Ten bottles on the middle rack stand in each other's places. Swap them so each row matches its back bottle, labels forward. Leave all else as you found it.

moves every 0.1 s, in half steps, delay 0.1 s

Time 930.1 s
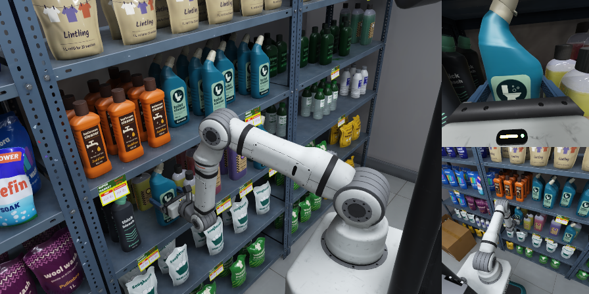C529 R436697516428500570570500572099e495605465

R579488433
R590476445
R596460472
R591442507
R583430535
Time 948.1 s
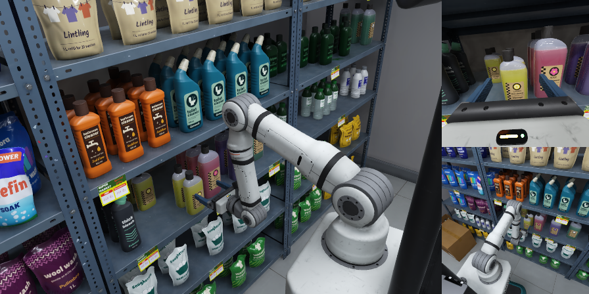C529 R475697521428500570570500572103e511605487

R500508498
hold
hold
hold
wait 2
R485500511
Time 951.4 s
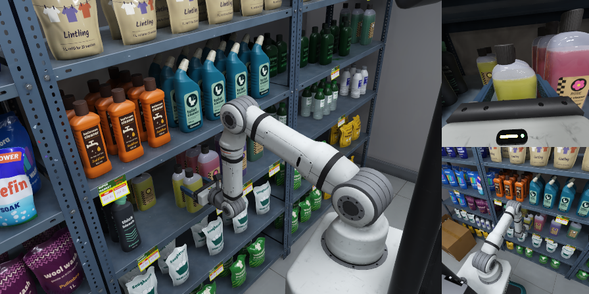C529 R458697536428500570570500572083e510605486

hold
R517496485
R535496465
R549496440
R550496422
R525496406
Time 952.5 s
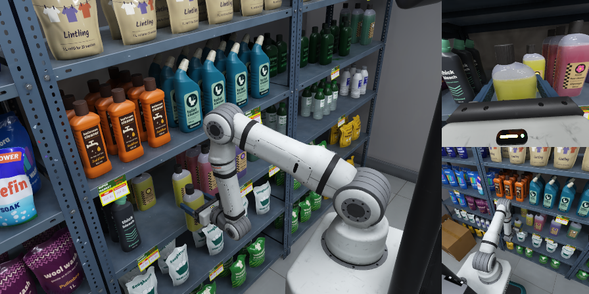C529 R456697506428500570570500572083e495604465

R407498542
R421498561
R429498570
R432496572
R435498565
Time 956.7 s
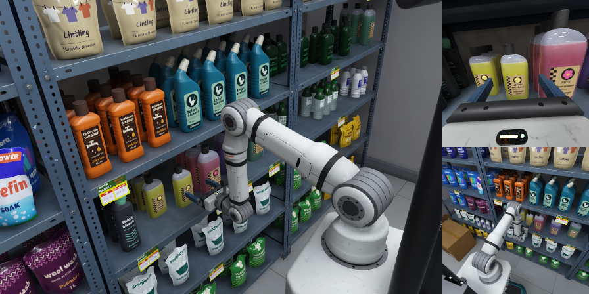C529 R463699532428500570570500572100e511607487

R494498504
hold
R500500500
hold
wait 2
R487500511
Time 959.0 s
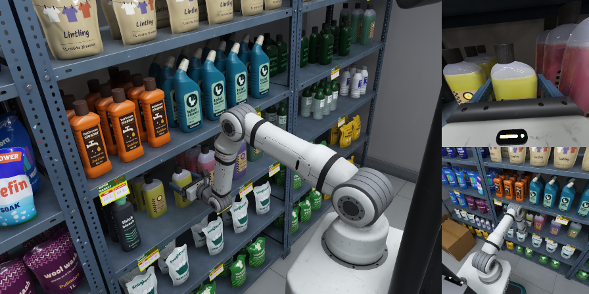C529 R446700548428500570570500572086e509612487

R500498500500500500460
R500498500500500500490
R500498500500500500490
R500488500500500500490
R500478500
R500476500
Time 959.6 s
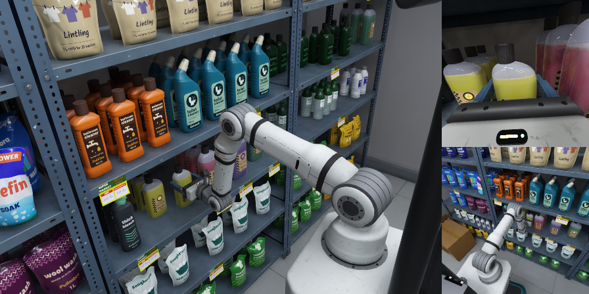C529 R446698548428500570570500572083e510610487

hold
R500494500
hold
hold
hold
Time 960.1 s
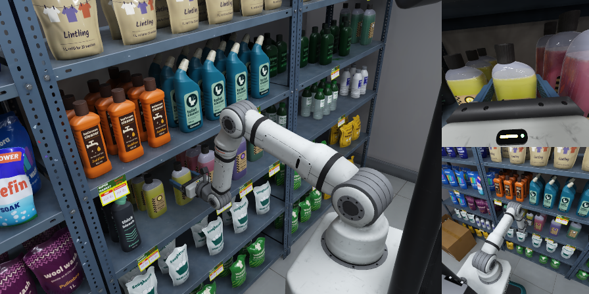C529 R446697548428500570570500572083e510609487

hold
R517496485
R535496467
R554496447
R563496439
R569498432
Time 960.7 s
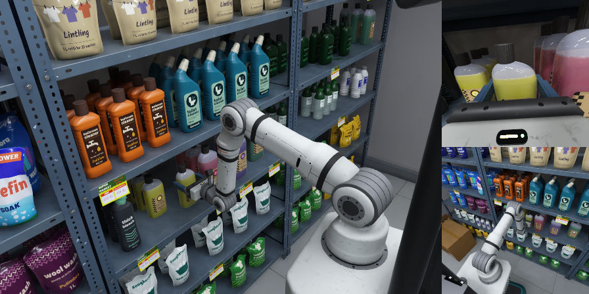C529 R452697542428500570570500572083e510606486

R569496430
R562496419
R545496406
R506496399
R466496402
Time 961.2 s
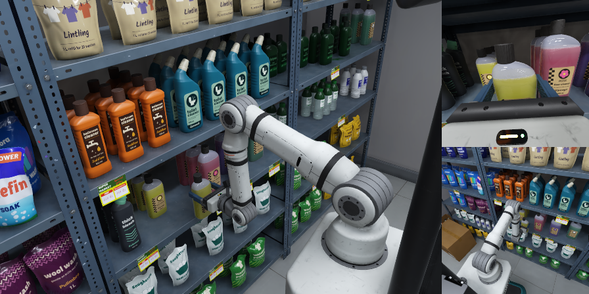C529 R469697520428501570570500572083e506604480

R431498419
R411498443
R403498486
R404498524
R420498549
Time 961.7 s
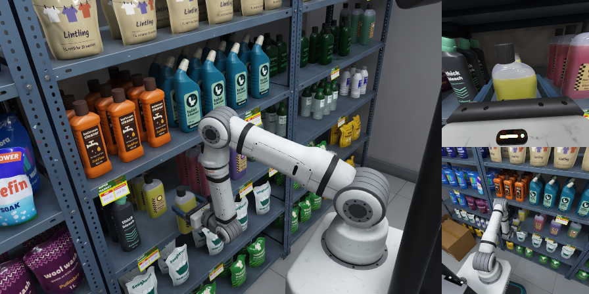C529 R448697506428500570570500572083e494605464

R436498553
R454496548
R465498539
R476502528
R483508517
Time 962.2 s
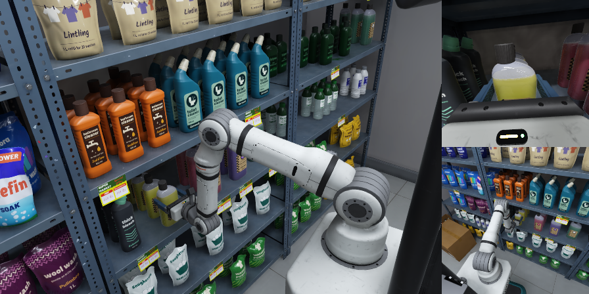C529 R434697518428500570570500572083e495607467

R493512509
R498512504
R500506502
R502500500
hold
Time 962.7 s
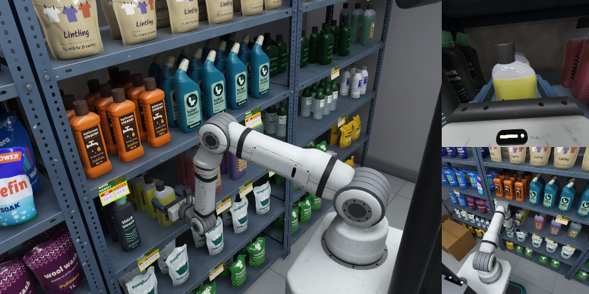C529 R432700520428500570570500572083e495610468

hold
R500500500500500500521
hold
hold
R502500500
hold
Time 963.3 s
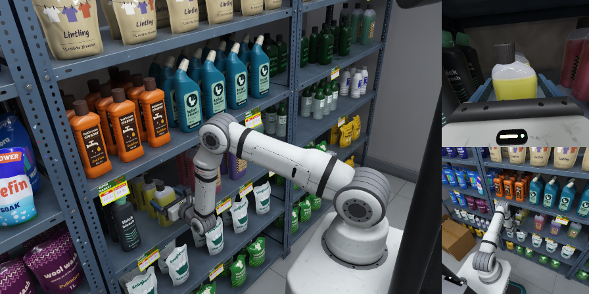C529 R432700520428500570570500572101e495610468

hold
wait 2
R513500487
R530500472
R546498454
R556498445500500500506
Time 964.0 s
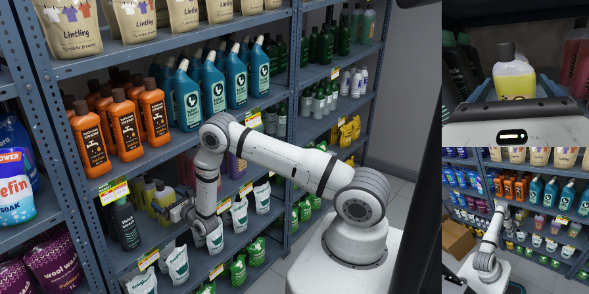C529 R436700516428500570570500572104e494609466

R563498437
R565498435
R561498441502500500500
R554498447
R543500460
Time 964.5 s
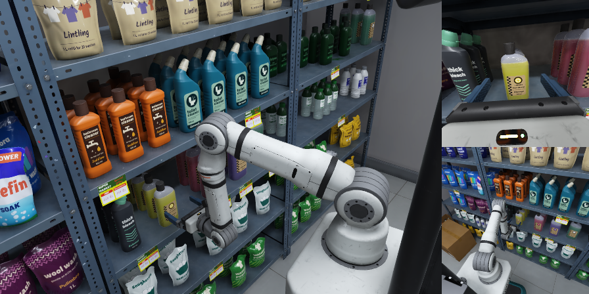C529 R452700500428500570570500572110e492607461

R528500472
R515500485
hold
hold
hold
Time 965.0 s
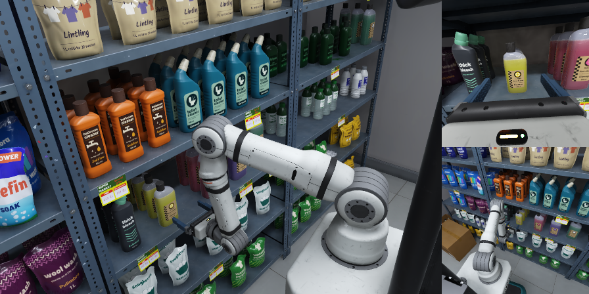C529 R458700495428500570570500572110e491608459

hold
hold
hold
hold
hold
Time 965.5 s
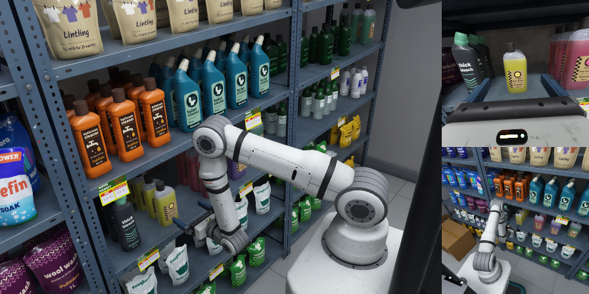C529 R458700495428500570570500572110e491608459

hold
hold
hold
hold
hold
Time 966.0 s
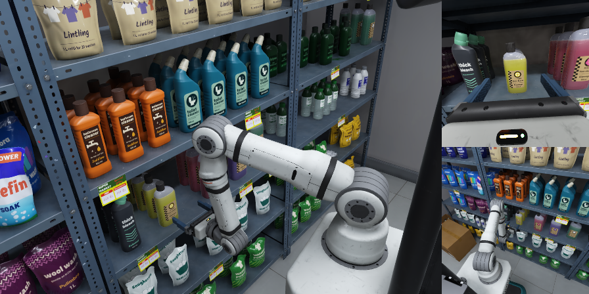C529 R458700495428500570570500572110e491608459

done
